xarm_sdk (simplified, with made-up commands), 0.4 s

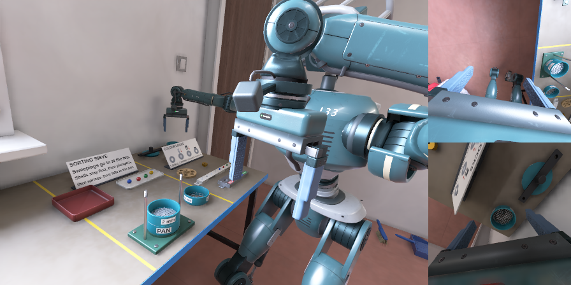R 102 -751 134, 0 1 -100, 90 -43 0, 108. L 457 151 291, 0 0 -100, 0 -100 0, 110. Base. Camera 708 329 439, -61 -74 -28, -78 61 10
right.set_servo_cartesian([102.4, -750.6, 134.3, -179.8, -0.5, 64.6])
right.set_gripper_position(835)
left.set_servo_cartesian([457.3, 150.5, 290.7, 180.0, -0.1, 0.0])
left.set_gripper_position(850)
base.move(0.0, 0.0, 0.0)

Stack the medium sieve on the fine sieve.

right.set_servo_cartesian([74.3, -799.3, 83.2, -179.6, 0.0, 64.6])
left.set_servo_cartesian([457.3, 150.5, 290.6, 180.0, 0.0, 0.0])
base.move(-0.1, 0.0, 0.0)
